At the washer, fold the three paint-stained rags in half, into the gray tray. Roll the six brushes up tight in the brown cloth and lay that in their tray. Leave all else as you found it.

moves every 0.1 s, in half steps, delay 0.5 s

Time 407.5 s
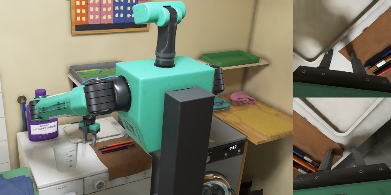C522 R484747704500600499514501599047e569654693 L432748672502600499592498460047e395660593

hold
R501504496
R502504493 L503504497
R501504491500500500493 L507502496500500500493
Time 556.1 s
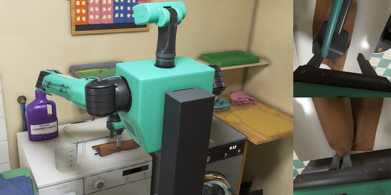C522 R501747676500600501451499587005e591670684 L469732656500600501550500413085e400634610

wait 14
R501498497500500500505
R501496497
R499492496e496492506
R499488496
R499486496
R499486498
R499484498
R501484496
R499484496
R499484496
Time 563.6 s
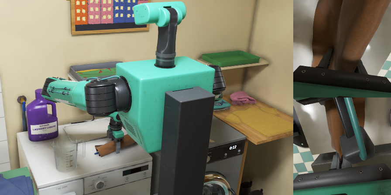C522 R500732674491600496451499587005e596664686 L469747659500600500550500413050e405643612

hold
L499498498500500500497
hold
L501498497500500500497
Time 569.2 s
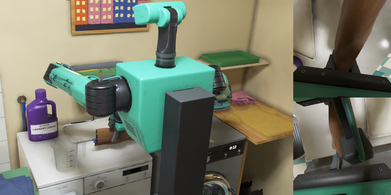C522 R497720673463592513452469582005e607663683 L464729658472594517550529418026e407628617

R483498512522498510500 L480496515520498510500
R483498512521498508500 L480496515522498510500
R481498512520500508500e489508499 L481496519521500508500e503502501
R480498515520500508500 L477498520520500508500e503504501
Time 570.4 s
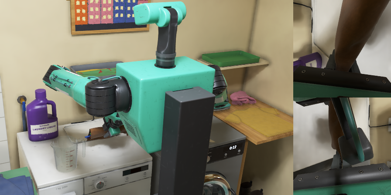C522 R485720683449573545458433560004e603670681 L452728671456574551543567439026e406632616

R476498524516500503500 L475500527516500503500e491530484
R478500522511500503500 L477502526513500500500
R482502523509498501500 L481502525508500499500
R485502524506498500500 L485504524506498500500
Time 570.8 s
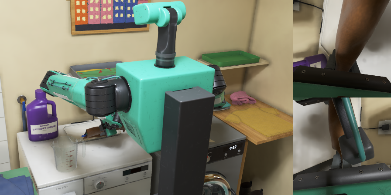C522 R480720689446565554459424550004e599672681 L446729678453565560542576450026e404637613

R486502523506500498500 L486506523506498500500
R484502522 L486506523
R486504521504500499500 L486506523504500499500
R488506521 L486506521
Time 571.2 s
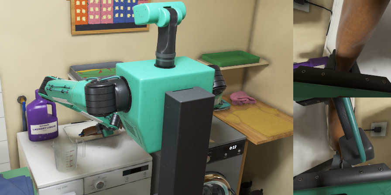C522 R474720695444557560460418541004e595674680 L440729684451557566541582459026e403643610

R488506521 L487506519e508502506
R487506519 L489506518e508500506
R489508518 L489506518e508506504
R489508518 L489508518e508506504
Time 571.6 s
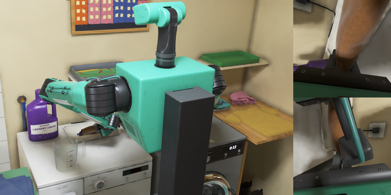C522 R471721701444555562460417537004e592674681 L437731690451555568541583462026e403645610

R490506516 L488508516e508506504
R492504513 L490506514e508504504
R494502508503498501500 L494502508
R495500504 L497500505
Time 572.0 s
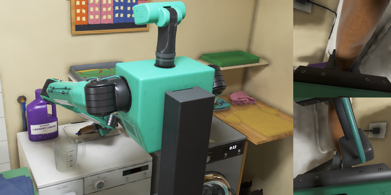C522 R468723706444554563459416536004e589674681 L434733695451554568541583463026e405645611

R498500501500500500500
R499498498
hold
hold
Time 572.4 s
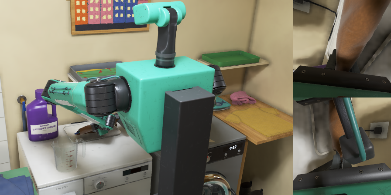C522 R466725710445555563459416537004e587674682 L432735699451554568541583463026e406646612

hold
hold
hold
hold
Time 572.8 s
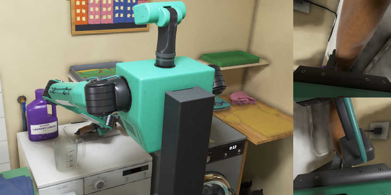C522 R465725711444554563459416536004e586674682 L431735700451554568541583463026e406647612

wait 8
R499498498 L499498498
R498500501 L498498501
R497500503 L497500503
R496502508501500502500 L496502508
R495504510 L494502508501500502500
R495504510499500503500 L493502511499500503500
R493502511 L493502511
R493504511 L493500511
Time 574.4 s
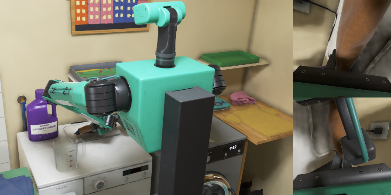C522 R465726711444554563459416536004e586674682 L431735700451554568541583463026e406647612

R493504511 L492502509499500503500
R495504510499500503500 L493502511
R494504508 L494502508
R496504506e489496504 L494500508
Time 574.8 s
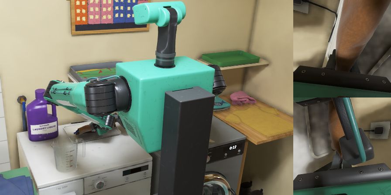C522 R464727713443554562461416537004e585675682 L430737703450554568540584463026e408647612

R495500504 L495500504501500502500
R499500503 L496498501
R500500500
hold
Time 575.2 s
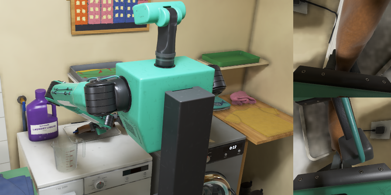C522 R463728716443554562461416537004e584675682 L428737705450554568539584462026e409648613

L501498497
hold
hold
hold
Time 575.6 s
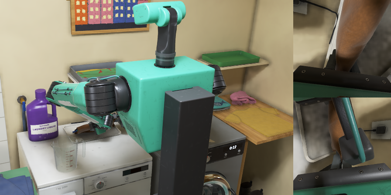C522 R462729718443554562461416537004e583674682 L427738706450554568539584462026e410649614

R503494495498500501500 L501494496498500501500
R504492492 L504492492
R506488487496500501500 L506486487496500499500
R509486482494500502500 L507482483494500500500e495480504
R510480480492500501500 L510476478492500501500
R514480477491502499500 L515476474490502501500
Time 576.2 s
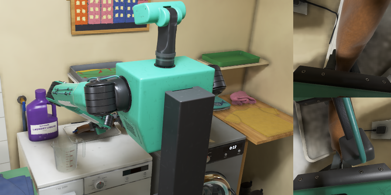C522 R462729718443554562462416538004e583674682 L427738706450554568539584462026e410649614

R517480474489502497500 L516476472487502500500
R517482469487500498500 L517480467486500496500
R519482467484500495500 L517484463484500495500
R519486462481502493500 L521486460481502493500e492472501
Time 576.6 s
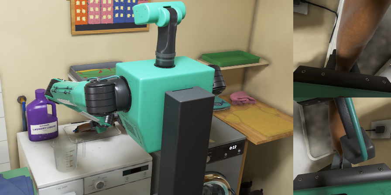C522 R463727715442555560462417541004e585674683 L429735704450556566539583459026e409646614

R521488460479502492500 L524488459480502492500
R523488459479502492500 L522488457480500492500
R521488462480502492500 L522492457479500492500
R519490462480500492500 L523492459479502492500
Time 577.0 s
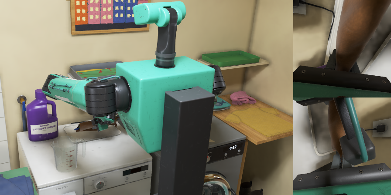C522 R467723710444562555461422549004e588671684 L432731698451563560540578451026e406641613

R519492462479500492500 L523494459479502492500
R520494464479500492500 L521496460480500492500
R519498467480502490500e499482509 L521498462480500492500e498488501
R517500467480500490500 L519502462480500492500
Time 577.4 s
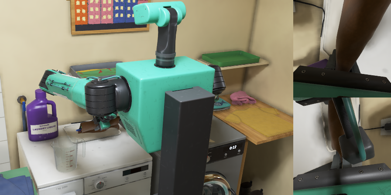C522 R472721702448572546458432560004e591667685 L437729689456574551543567440026e403635613

R514504472482500491500 L515504468481500493500
R510506480486500494500 L511508475485500492500
R505512490490500495500 L506512487490500495500
R499518498493500498500 L499518498493500498500
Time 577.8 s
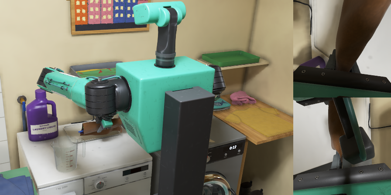C522 R476720695453581534455445570004e593664687 L442728681461583539546554430026e402632612

R496520506 L496520506
R493520511 L491520511
R490520514 L492520513
R490518516503502501500 L490516516503500501500
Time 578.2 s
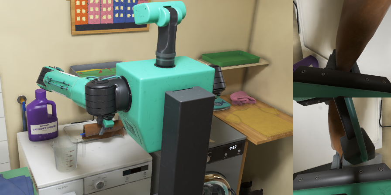C522 R478721690458587524452456576004e593662688 L445729676466590529549543424026e401631611

R490514516 L489514518
R490512516503500501500 L489512518504500501500
R488512516503500501500 L488510516504500501500
R488512516504500501500 L488510516503500503500e511506507
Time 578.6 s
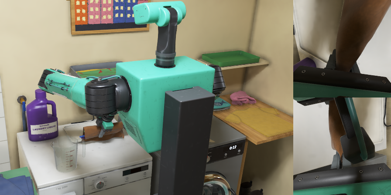C522 R477726692459588522452458577004e592663687 L444734678467590526549541423026e402634612

R489508518505500503500 L487506519503500503500e511502509
R490504520 L488502521505500503500
R488500521503500503500 L488500521505500503500
R488500521505500503500 L488500521505500503500
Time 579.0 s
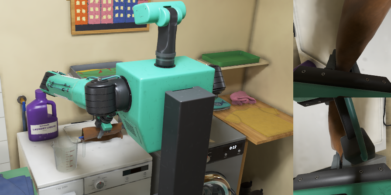C522 R475729696458587524453456577004e590665687 L442738682466590528549543424026e404637613

R487500519505500503500 L486498521505500503500
R485500519505500503500 L486498521
R486498521505500503500 L486498521503500503500
R488498521505500503500 L486498521505500503500
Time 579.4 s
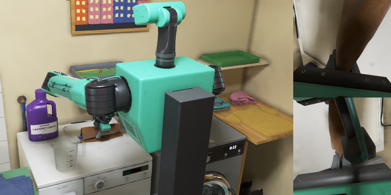C522 R473731700457586526454454576004e588666687 L439739686464588531548546425026e406638614

R489498518 L489498518505500503500
R492500513503500501500 L490498516505500503500
R492500509503500501500 L493498511
R495498504 L496498506
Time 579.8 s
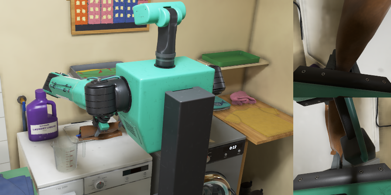C522 R470732705455584529454450574004e586666687 L436740691463587533547548426026e407639615

hold
hold
hold
hold
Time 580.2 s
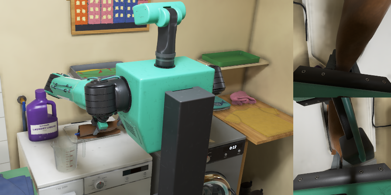C522 R468732709454583531455448573004e584667687 L434740696461585536546551428026e408640615

R500498500503500501500 L497498499503500501500
R498498501504500501500 L496498501504500501500
R494496502507502502500 L496498506507502502500
R491494505511502501500 L492496509509502501500e503500501
R491494505513502502500 L489496512513502502500
R490494507515502501500 L488496514515502501500
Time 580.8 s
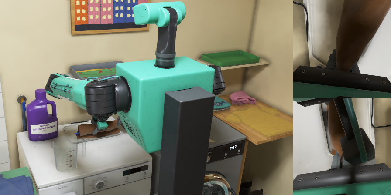C522 R467732710454583531455448572004e583667687 L433740696461585536546552428026e408640615

R490496507515502501500 L487500513515502501500
R488494508515502501500 L488498514517502501500
R490494507516502499500 L490498514516502499500
R490492507516502499500e479502500 L490498514515502500500
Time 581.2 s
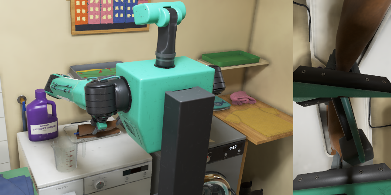C522 R466732711453581536456444570004e582668686 L432740698461583540545555430026e408640615

R490492507516502499500 L490498514515502500500
R490492507515502500500 L490500514516502499500
R490492507514502498500 L490498514514502498500
R491494505512502498500 L493498511512502498500
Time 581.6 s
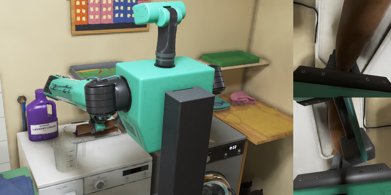C522 R464731713453576545458436564004e580670685 L429740702461577550543563436026e407642614

R495494504508500499500 L496498506510500499500
R498496501506500500500 L497500503
L498496501502500499500
hold
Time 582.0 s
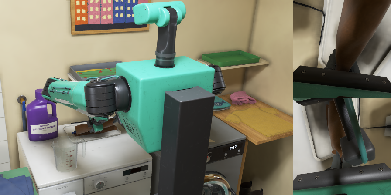C522 R461730715454571554458429557004e577670685 L427740705462571559543570443026e405645612

hold
hold
hold
L500498500500500500507
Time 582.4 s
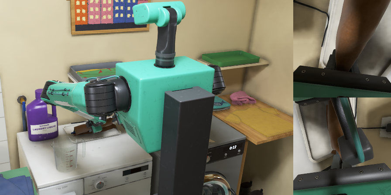C522 R460729717455567559457426552004e575671685 L426741707463568563544573447026e405647610

L500496500500500500516
L501494497e504494505
R499498498 L502490493500500500510
L505490490
L505490488500500500510
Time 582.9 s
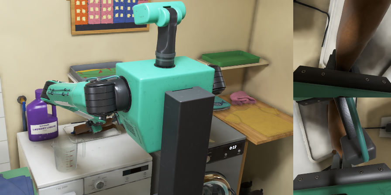C522 R460729717455567559457426552004e575671685 L426741707463568564544573447026e405647610

L506488487
L508488487502500499504
L508490485
L509492482
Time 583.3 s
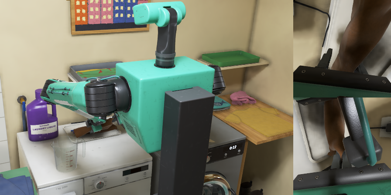C522 R460729717455567559457426552004e575671685 L426739707463568563544573447052e405646611

L510492480
L512492479
L507492483
L505492488
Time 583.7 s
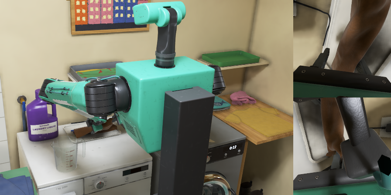C522 R460729717455567559457426552004e575671685 L427738705463568564544573448066e403644610

L504488486
L507484481e496486501
L506480479e494484500
L505480477498500501500
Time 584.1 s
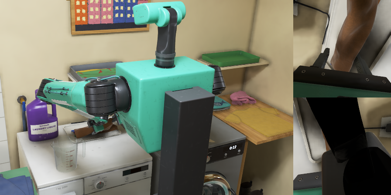C522 R460729717455567559457426552004e575671685 L430736701463568564544573448066e401644608

L500484475496500501500
L497486472492502502497
L491494465486502502500
L483496461482502504500
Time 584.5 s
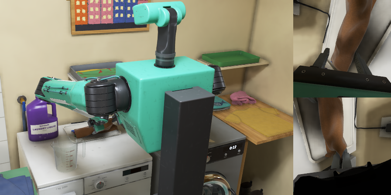C522 R460729717455567559457426552004e575671685 L430734698463568564544573448066e400642608

L479498461480504502500
L481500462482504502497
L484498469486502502500
L491498478490500503500
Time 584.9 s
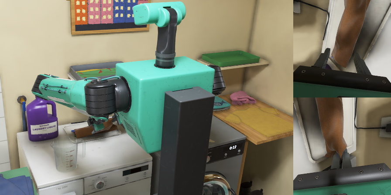C522 R460729717455567559457426552004e575671685 L430731693463570561542571444063e397639606

L496498489494500502500
hold
hold
hold
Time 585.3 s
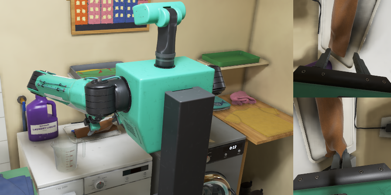C522 R460729717455567559457426552004e575671685 L426731685463577552540564434060e393634604

hold
hold
R501496497 L505498503502500499500e506500506
R501494497 L509498510506500498507e509502510
R501492497 L514498517510500497500
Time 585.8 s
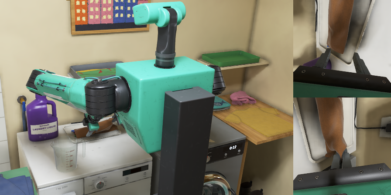C522 R460729717455567559457426552004e575671685 L425731683463578550539562432060e393632603

R499490498 L517500522511498494507
R499488498 L522500531513498494500
R499486496 L524500534515498493506
R499486496 L522500537517498494500
R499488496 L519502534515498495503
R499490496 L512504530511498494500
